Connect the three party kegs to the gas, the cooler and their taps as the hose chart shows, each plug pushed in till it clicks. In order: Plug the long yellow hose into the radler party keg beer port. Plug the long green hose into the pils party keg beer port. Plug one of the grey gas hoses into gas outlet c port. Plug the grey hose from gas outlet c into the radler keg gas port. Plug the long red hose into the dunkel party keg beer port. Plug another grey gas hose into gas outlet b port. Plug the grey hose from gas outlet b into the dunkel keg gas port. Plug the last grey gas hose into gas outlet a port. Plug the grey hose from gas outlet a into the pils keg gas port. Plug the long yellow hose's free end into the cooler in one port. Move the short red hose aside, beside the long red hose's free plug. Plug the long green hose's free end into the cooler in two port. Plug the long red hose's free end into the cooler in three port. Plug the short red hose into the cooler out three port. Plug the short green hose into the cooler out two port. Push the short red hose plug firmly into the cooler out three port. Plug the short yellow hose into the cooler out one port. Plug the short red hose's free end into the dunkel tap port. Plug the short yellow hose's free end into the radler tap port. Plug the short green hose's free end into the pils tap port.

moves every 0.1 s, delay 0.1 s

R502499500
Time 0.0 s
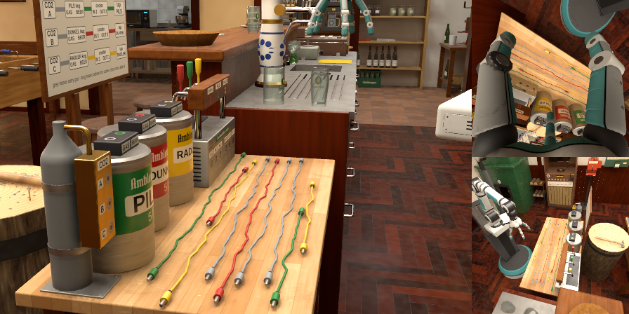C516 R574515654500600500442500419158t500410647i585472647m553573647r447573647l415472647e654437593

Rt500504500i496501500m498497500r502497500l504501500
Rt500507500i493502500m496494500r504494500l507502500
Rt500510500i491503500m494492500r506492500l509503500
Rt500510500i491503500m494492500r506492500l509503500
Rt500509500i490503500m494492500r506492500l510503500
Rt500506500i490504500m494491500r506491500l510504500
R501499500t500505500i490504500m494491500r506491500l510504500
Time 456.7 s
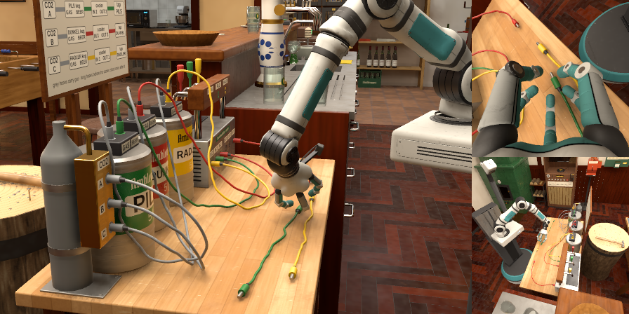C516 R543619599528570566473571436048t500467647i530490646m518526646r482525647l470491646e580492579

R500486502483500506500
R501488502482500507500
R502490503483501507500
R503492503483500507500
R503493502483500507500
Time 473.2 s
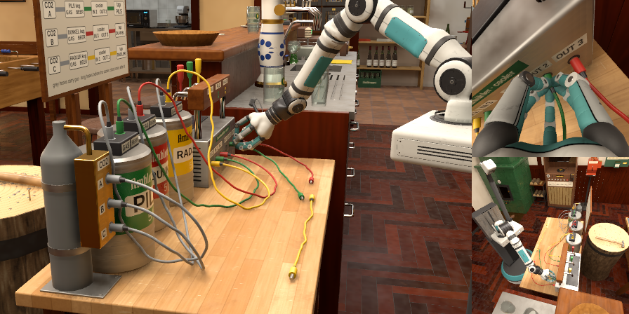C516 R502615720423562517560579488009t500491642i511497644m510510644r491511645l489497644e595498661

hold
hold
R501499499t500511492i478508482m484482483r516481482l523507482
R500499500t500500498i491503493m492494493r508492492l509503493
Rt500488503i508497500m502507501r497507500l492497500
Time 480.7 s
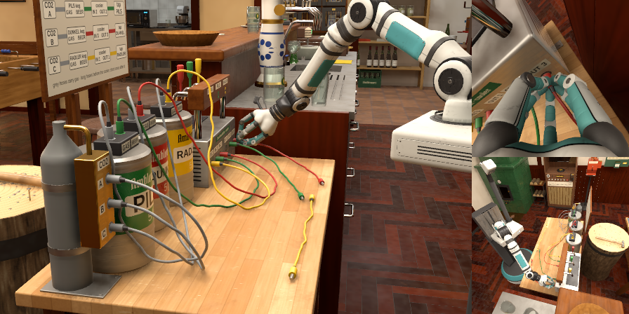C516 R506615734423561517560579487009t500490645i510497646m508511647r492511647l489496647e599503667

R490499502
R489498502500500498500
R489497502499500496500
R489497502499500496500
R490497502500500497500
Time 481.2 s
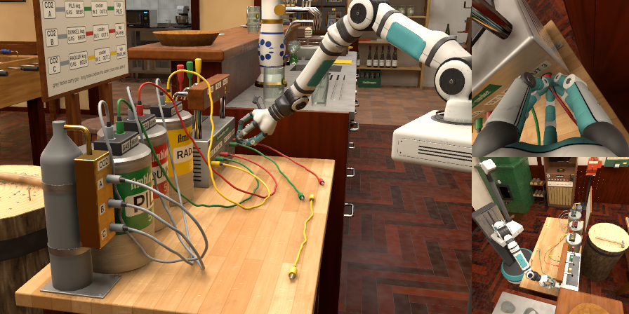C516 R506615734424563517561578486009t500491644i510497646m508512647r492512647l489497647e598504667

R493498501501500500500
R497499500501500503500
R501500499
R503500499501500503500
R503499499
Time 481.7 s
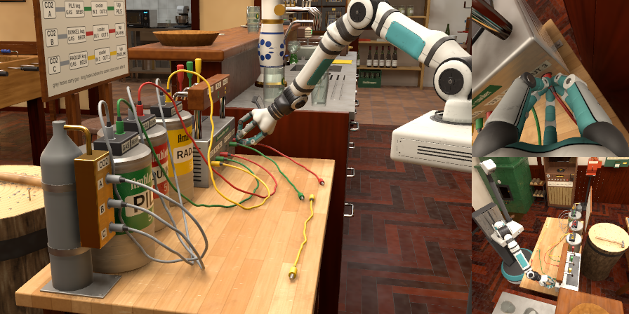C516 R506615734425564517562577486009t500491644i510497646m508512647r491512647l489497647e598503667

hold
R502499499
hold
Rt500517488r520474476l531510475
R501499499t500510493i479507484m486481483r514481483l522507483
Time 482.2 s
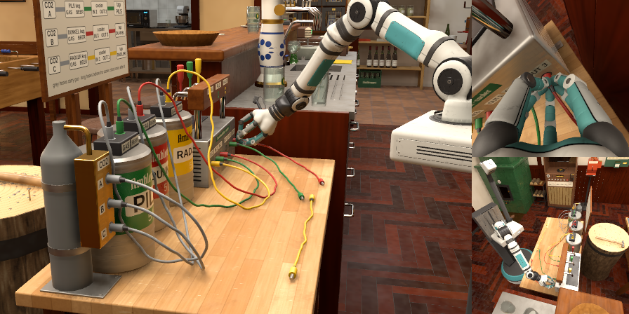C516 R506615734423562517560579486009t500491644i510497646m508511647r491511647l489496647e598503667

R501498499t500495499i499500495m498497494r502497494l502501494
Rt500484502i513496500m506509499r494509499l487496499
Rt500483502i516495500m508512500r493511500l485496500
Rt500486503i516495502m508513501r492512502l485495502
Rt500495501i507498501m504506501r496506501l493498501
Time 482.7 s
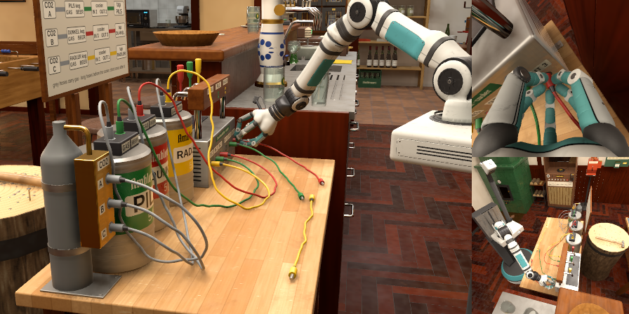C516 R506614734424562517561578486027t500477645i519494645m512517645r487517645l481494645e599503667

R501500500m501501501r499502501l498499501
Rt500501500
Rr501499500
Rl501500500
hold
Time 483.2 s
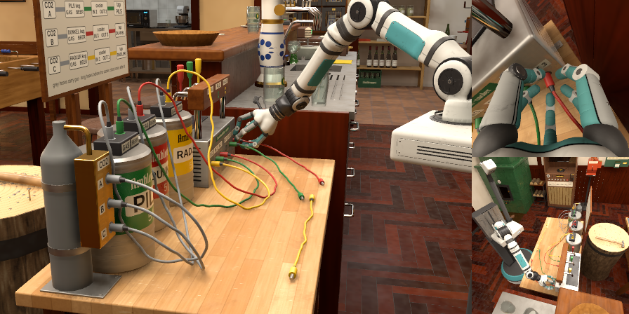C516 R506615734424562517561578486039t500473646i526492646m516522647r484522647l473491647e599503667

hold
R501499499
R501499498
hold
hold
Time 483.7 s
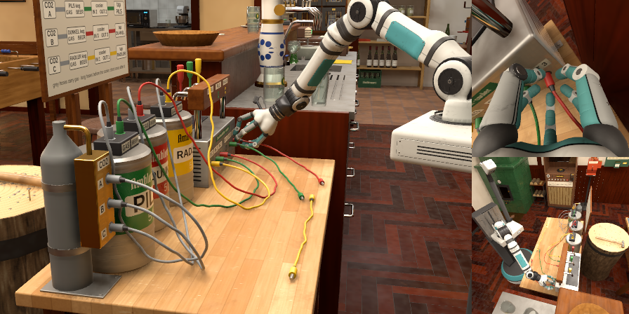C516 R506615734424562517561578486038t500473646i526492646m516522647r484522646l474491647e599503667

hold
hold
R505495499t500498500i501499500m501501500r499501500l498500500
R511491498t500495500i505498500m503504500r497504500l495499500
R518485496t500495500
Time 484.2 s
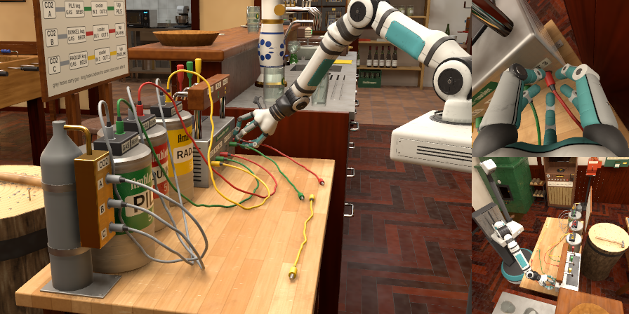C516 R507614734424562517561578486038t500473646i526492646m516522647r484522646l474491647e599502667

R523481494
R528477494
R530477492
R528481483497504499500
R525487473495509499500
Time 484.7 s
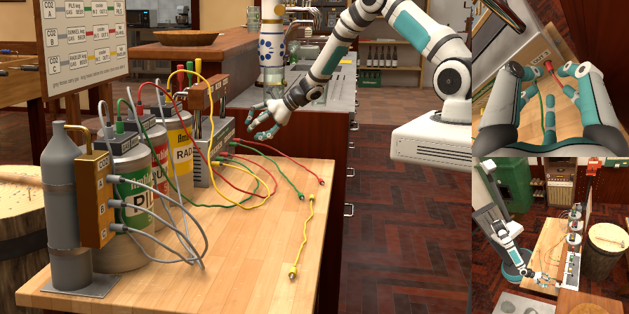C516 R519604731423562518560579486048t500468646i531490646m519526647r481526647l469490647e607490663

R520494463493512498500
R516499459492515497500
R513501458491516496500
R512502458490515496500
R511502459490515495500
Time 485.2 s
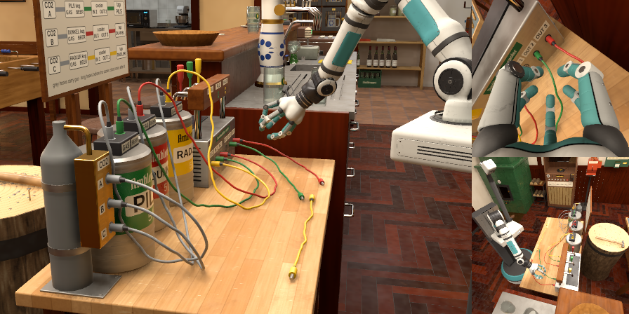C516 R530601712431568527557573462048t500468646i531490646m519526647r481526647l469490647e611476649

R510501461490515494500
R509500462489514493500
R509499463489513492500
R509499463490514492500
R509500461491514492500
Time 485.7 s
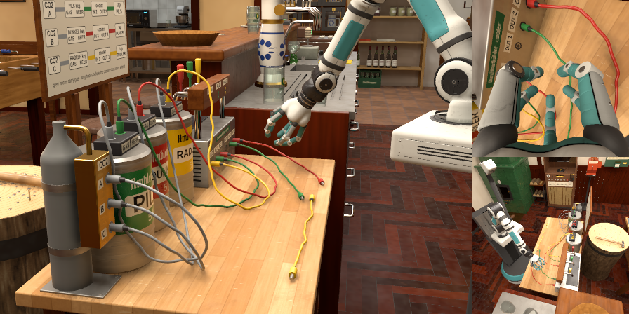C516 R535602691448580529551556435048t500468646i531490646m519526647r481526647l469490647e612468635

R509502459492514492500
R510503459492515492500
R510505457494516493500
R511506455494517493500
R512507455494517493500
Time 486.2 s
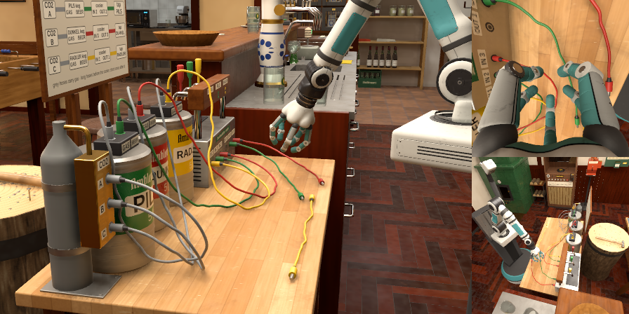C516 R541603669468590529536539415048t500468646i531490646m519526647r481526647l469490647e613464623

R513508454494517494500
R514508454494517494500
R514508455493517495500
R513508456492517495500
R513508457491516495500
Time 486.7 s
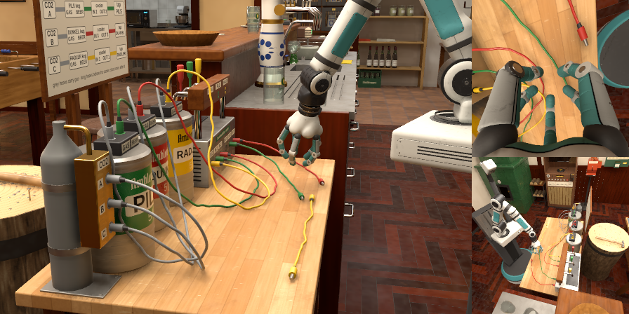C516 R548608644487596526510527404048t500468646i531490646m519526647r481526647l469490647e611463614

R512509460491514496500
R511510465492513496500
R508510472493511497500
R506511479494509498500
R504514490496505499500
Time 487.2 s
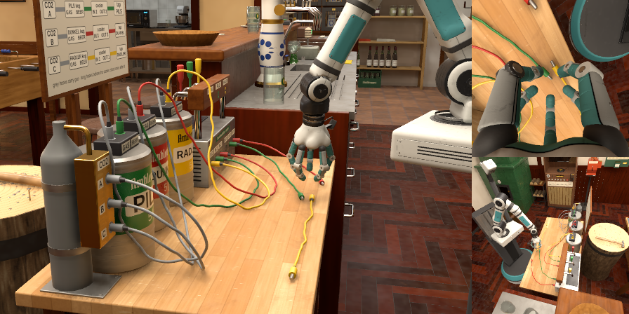C516 R554613624500599515487515402048t500468646i531490646m519526647r481526647l469490647e608465609

R502515498
R501512502
R501508502
hold
R501501500
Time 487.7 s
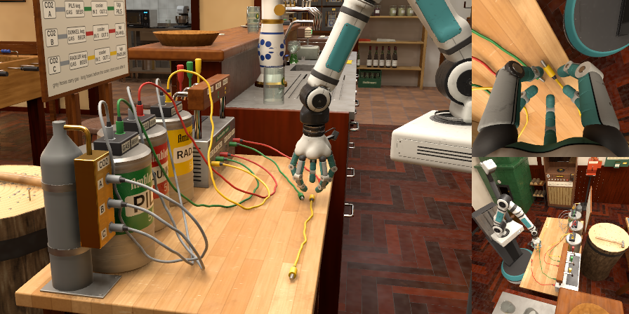C516 R555620622502599511482512402048t500468646i531490646m519526647r481526647l469490647e602468610

hold
hold
hold
R502501503498506496500
R504502505496512492500
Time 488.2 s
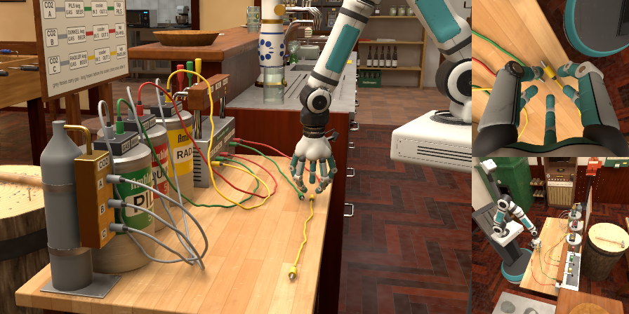C516 R555620622502599511482512402048t500468646i531490646m519526647r481526647l469490647e601468610

R505503506495515491500
R505503505495515491500
R505503505494515491500
R504504505495513492500
R503509503497508495500
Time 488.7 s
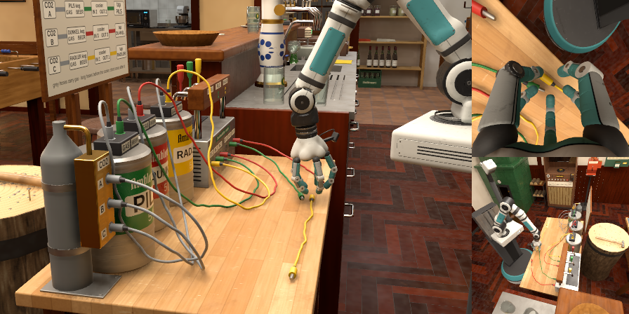C516 R557622624519598500459508409048t500468646i531490646m519526647r481526647l469490647e596473615

R502512501
R501511501
R502507500500500500500
R506503499
R510500499
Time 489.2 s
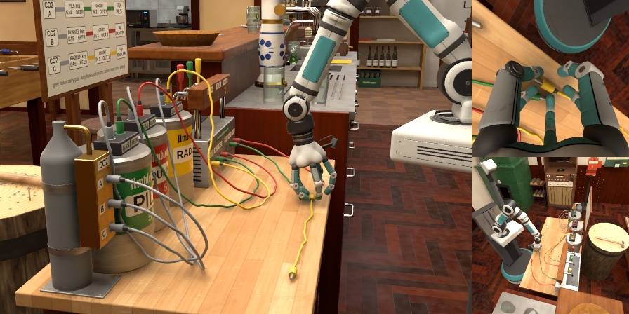C516 R558627624524597496453507412048t500468646i531490646m519526647r481526647l469490647e590477617

R512499498
R511499498
R506496499
R501492500500499501500
R498490499502494504500
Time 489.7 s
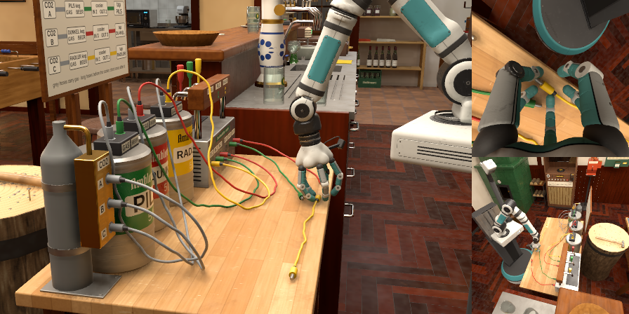C516 R562627624524597496453507412048t500468646i531490646m519526647r481526647l469490647e592475617

R498491496504488507500
R498491495505486509500
R497491495505486509500
R497491496505486509500
R497492496505487509500
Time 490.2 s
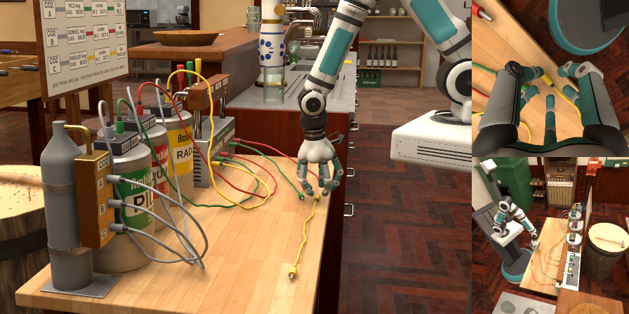C516 R560623622511599506470509405048t500468646i531490646m519526647r481526647l469490647e599470612

R499494497503491506500
R500497499
hold
hold
hold
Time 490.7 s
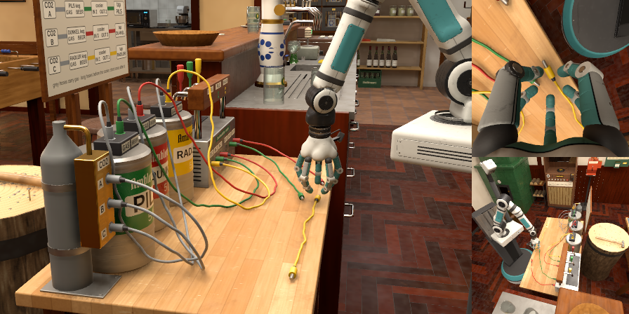C516 R558621621502599511482511402048t500468646i531490646m519526647r481526647l469490647e603467610

hold
hold
R502499501
hold
hold
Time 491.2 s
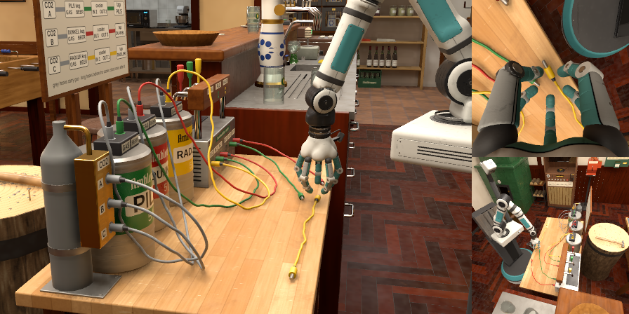C516 R559621621502599511482511402048t500468646i531490646m519526647r481526647l469490647e603467610

hold
R501504500500504500500
R501508501500508500500
R501510501500509500500
R501510501500509500500
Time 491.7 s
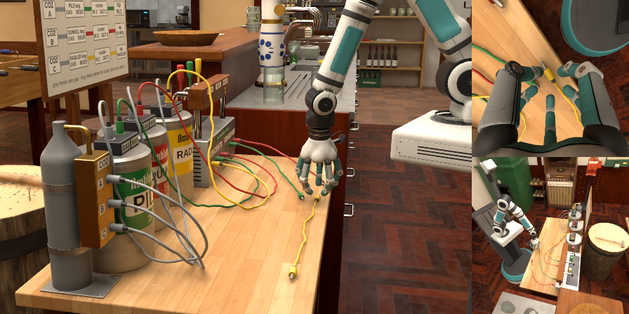C516 R559622621503599511477511403048t500468646i531490646m519526647r481526647l469490647e601468610

R501512500
R501513500
R501510500
R501507500
R501504500
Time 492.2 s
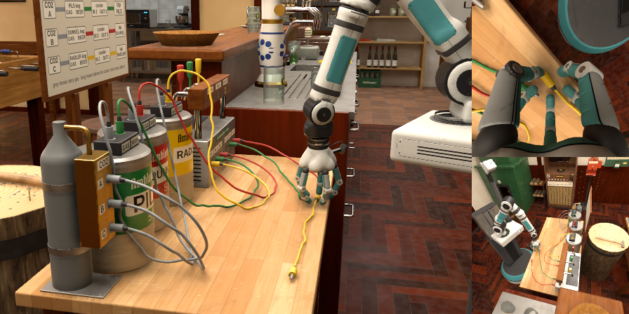C516 R559629621504599511469512406048t500468646i531490646m519526647r481526647l469490647e595472611

R501502500t500501500i499500500m499498500r501499500l502500500
Rt500505500i496502500m496495500r503496500l505501500
Rt500508500i493503500m494493500r505493500l508502500
R501502500500500501500t500511500i490503500m497496500l505502500
R501503499500500500500t500508500i496501500m497495500l505502500
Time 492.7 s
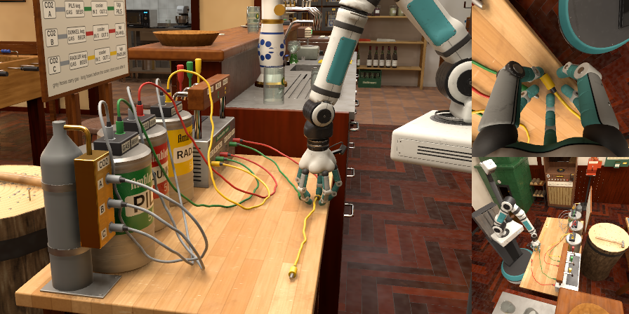C516 R559629622504599512469512406042t500469647i528491646m516522647r483523647l473491647e595473611

R501504499500500500500i495501500m498497500r503496500l505502500
R501504499501500500500t500503499i499500500m499499500r501499500l501500500
R501504499501500500500t500507497i494502497m496495497r503495497l505502497
R501504499500500500500i494502497m496495497r504495497l505502497
R501504499500500500500
